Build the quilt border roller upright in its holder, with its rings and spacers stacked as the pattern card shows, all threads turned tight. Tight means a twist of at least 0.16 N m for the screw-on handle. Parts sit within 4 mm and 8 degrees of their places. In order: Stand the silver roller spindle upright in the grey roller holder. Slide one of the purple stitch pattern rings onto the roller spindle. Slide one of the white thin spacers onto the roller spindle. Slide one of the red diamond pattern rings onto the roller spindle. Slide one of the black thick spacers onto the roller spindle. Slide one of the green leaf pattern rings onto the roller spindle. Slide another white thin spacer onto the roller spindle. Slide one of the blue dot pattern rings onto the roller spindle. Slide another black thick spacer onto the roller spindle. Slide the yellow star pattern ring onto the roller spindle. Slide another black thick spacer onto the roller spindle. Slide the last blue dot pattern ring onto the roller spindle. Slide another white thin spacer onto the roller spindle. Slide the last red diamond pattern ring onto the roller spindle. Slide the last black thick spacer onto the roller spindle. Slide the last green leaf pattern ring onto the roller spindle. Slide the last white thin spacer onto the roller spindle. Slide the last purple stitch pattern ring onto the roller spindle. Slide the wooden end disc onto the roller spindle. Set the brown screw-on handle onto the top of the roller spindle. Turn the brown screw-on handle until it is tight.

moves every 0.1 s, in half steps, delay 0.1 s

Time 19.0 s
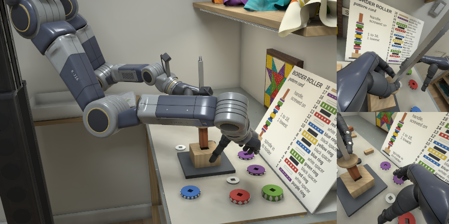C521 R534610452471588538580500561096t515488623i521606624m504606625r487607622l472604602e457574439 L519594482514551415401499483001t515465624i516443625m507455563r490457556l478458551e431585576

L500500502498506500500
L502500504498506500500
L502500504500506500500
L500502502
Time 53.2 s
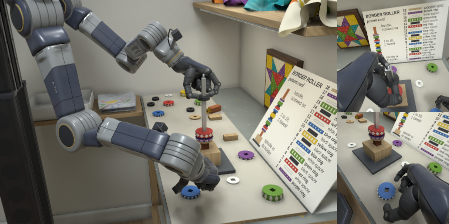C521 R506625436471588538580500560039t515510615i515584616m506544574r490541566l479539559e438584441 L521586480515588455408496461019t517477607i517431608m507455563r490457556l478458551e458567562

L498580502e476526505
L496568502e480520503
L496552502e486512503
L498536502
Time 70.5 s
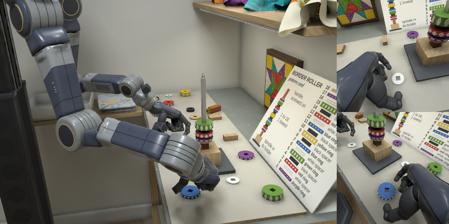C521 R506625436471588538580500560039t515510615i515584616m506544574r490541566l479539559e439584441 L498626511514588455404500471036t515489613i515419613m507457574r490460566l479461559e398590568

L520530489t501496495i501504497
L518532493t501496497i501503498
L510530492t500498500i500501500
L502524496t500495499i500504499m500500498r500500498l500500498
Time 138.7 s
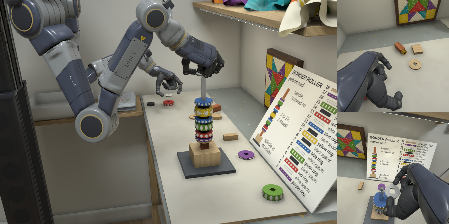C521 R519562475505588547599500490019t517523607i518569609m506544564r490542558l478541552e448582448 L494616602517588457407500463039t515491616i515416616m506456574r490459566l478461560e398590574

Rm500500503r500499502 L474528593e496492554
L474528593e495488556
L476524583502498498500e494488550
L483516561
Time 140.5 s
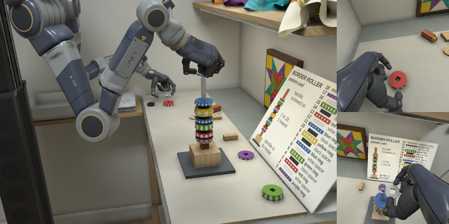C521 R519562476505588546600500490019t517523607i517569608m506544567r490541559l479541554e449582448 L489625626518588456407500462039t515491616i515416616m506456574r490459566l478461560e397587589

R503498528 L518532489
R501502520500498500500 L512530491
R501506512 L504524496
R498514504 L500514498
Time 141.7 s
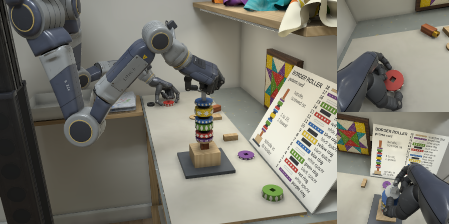C521 R520577482504588547600500492019t517523607i517569608m506544567r490541559l479541554e439587453 L492633624518588457407500462039t515491616i515416616m506456574r490459566l478461560e399587589

R498528500
R498512500
hold
hold
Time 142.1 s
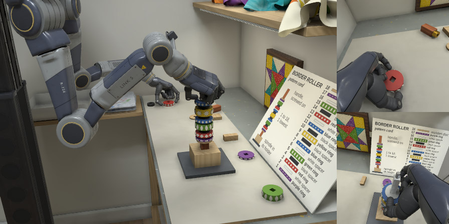C521 R520582482504588547600500492019t517522607i517568608m506544567r490541559l479541554e433588455 L492633624518588456407500462039t515491615i515416616m506456574r490459566l478461560e399587589

Rt499501499i500497499l500500501 Lt500497496i500504494
Ri500499500 Lt500495493i500505493
R498498498t500499500i500501500l500500499 Lt501495493i501504493
Rt500498500i500502500l500500499 Lt500499499i500500501
Rt500496501i500504500 Lt500499503i500503502m500500499r500500499l500500499
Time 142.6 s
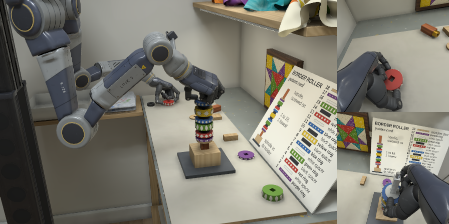C521 R520582482504588546600500492020t517522607i517569608m506544567r490541560l478541553e433588455 L492633624518588457407500462034t516486609i515419610m506456574r490459566l478461560e399587589

Rt499491503i499510501m500500502r500500502l500500502 Lt500496503i501507501m500500497r500500497l501500497
Rt498489508i498513508m500499505r500498503l501499504 Lt500495501i501507499
Rm500499505r500498503 Lt500494499i501506498m500500497r500500497l501499497
Rt499494505m500500504r500499503l501498503 Lm500500497r500500497l501499497
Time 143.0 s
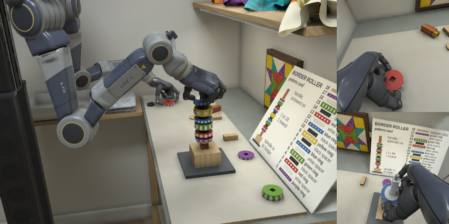C521 R520582481504588547600500491036t517513613i515583615m506543571r490540562l479540557e434588455 L492633624518588457407500462033t515487612i516421611m506456571r490459563l479461557e399587589

Rt499495504i500501502l500500502 Lm500500497
Rt497495503m500500502r500500502l500500502 Li500505499m500500497r500500497l500500498
Rt497498501 Lm500500497l500500498
R498496498t499501499r500501501 Lm500500497r500499497l500500498
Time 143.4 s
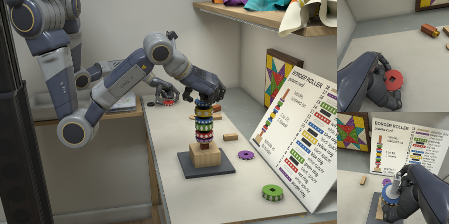C521 R520582482504588547600500492041t515507617i515584617m506543574r490539565l479539559e433588455 L493633624518588457407500462033t515487612i515421611m507456567r490460560l479460554e399587589

R495492484r500501501 L498498498
R496490464 L498496496m500500497r500499498l500499499
R499492444500504500500 L501478488500502500500
R505500432500510500500 L505460476500504500500
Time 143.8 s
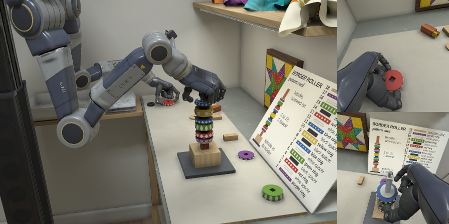C521 R520581475505589546600500490040t515509616i515584617m506543574r490540566l479539559e434588454 L493632623517588456407500463033t515487612i515421611m507456564r490458557l478459552e399587589

R515518439500520504500 L510448451500510500500m500499499r500499499l500499499
R528536451498528508500 L515444427500516500500
R532542458496532510500 L520446415500518500500e502502490
R534542462497534512500 L520448411500518500500e502500496
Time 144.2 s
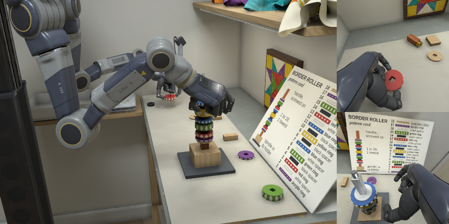C521 R526587463508589544596505472040t515509616i515584617m506543574r490540566l479539559e434588453 L496620609513588455404500472033t515487612i515421611m507455563r490458557l478458551e399588586

R532542462495534514500 L520448411500518500500e504500500
R532542462493532512500 L520450411500518500500e510500506
R534542462494532508500 L520450409498518500500e513498511
R534544462494534506500 L520450409500516500500e517494519
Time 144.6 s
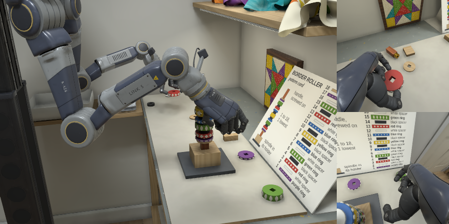C521 R533596456510591539587512452040t515509616i515584617m506543574r490540566l479539559e437587453 L500611592508589454401500483033t515487612i515421611m507455563r490458557l478458551e400588586

R532546464494536500500 L522452407500516500500e521492527
R532546464494534494500 L522454409498518498500e530490533
R532546466496534490500 L520454409498518498500e536486536
R533544468497534488500 L520452409500516500500
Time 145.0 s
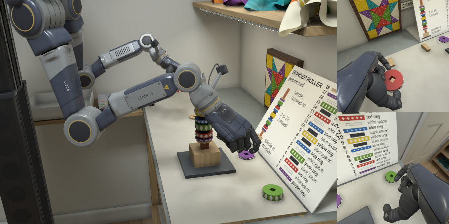C521 R542607447521592532569508428040t515509616i515584617m506543574r490540566l479539559e439587453 L505599570501588453400500498033t515487612i515421611m507455563r490458557l478458551e407586593

R531544471497532484500 L520454407500516500500
R531544473497532484500 L520454407498516500500
R531544473499532486500 L520454409498516498500
R531540475499530488500 L520454409500516498500
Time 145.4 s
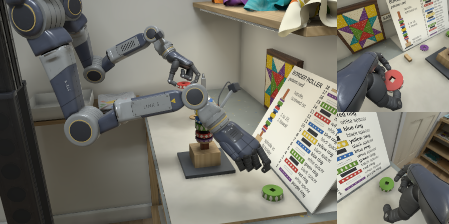C521 R550617440537590523551501414040t515509616i515584617m506543574r490540566l479539559e439587455 L510589549495588454401500510033t515487612i515421611m507455563r490458557l478458551e421581599

R523534481500526492500 L520454407500516500500e583462516
R517524485500520496500 L520454407498518500500e586458508
R508512492 L520454409498518498500e586458494
L520452409500516498500
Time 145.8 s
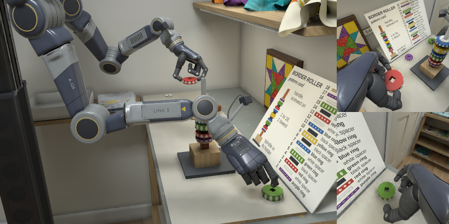C521 R554623437543588518538500408040t515509616i515584617m506543574r490540566l479539559e442586455 L514581532489588455402499522033t515487612i515421611m507455563r490458557l478458551e435574601

L520452409500516498500
L520452407498516500500
L520454409498516500500
L520454409500516498500e568446453
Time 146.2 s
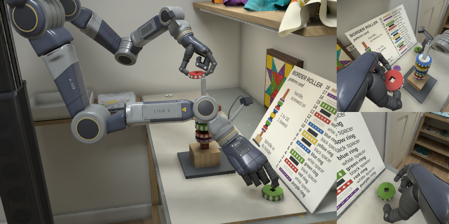C521 R554623437543588518538500408040t515509616i515584617m506543574r490540566l479539559e443586455 L519570509483588457406499535033t515487612i515421611m507455563r490458557l478458551e457562592

L520454411500516498500e562444449
R498498500 L518456417498514498500e553448443
L513466433498512500500
L508474454500508500500
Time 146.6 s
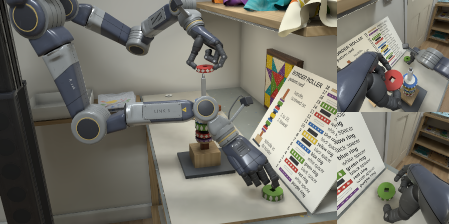C521 R554623436543588518538500408040t515509616i515584617m506543574r490540566l479539559e443586455 L523561491478588459411499546033t515487612i515421611m507455563r490458556l478458551e468550581

L503484478500504498500t502494500r499499499
L500494494
hold
hold
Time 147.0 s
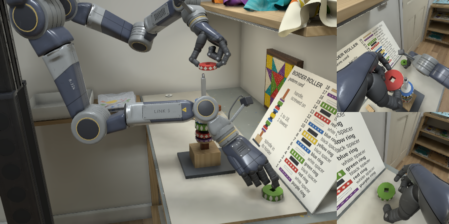C521 R554623437543588518538500408040t515509616i515584617m506543574r490540566l479539559e443586455 L524559488478589459412500547033t516487612i515421611m507455563r490457556l478458551e470548578

hold
hold
L496500504
Lt499494499
hold
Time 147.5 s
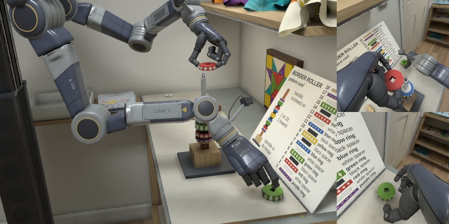C521 R554623436543588518538500408040t515509616i515584617m506543574r490540566l479539559e443586455 L524559488478588459412500547033t516487612i515421611m507455563r489457556l478458551e470549579

L498498502
hold
hold
L492500490
L485500479
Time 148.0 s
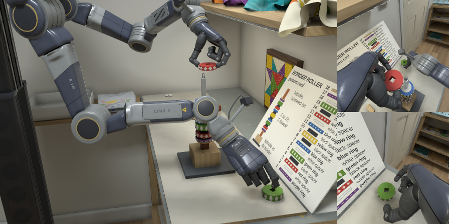C521 R554623437543588518538500408040t515509616i515584617m506543574r490540566l479539559e443586455 L524559488478588459412500547033t515486612i515421611m507455563r489457556l478458551e470549578

L481500469
L481500469
L485504477
L491506486
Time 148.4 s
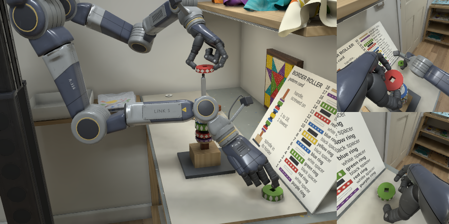C521 R554623436543588518538500408040t515509616i515584617m506543574r490540566l479539559e443586455 L521560481478589459412500547033t515486612i515421611m507455563r489457556l478458551e470549575

L496512496
L496518502
L496520502
L498518502
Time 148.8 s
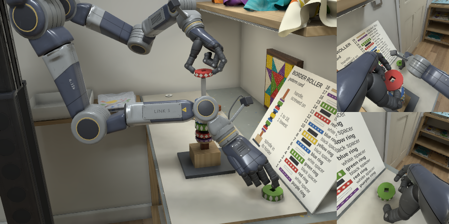C521 R554623437543588518538500408040t515509616i515584617m506543574r490540566l479539559e443586455 L520563480478588459412500547033t515486612i515421611m507455563r489457556l478458551e469551575

L498530502
L498548502e488518507
L498558502
L498554502
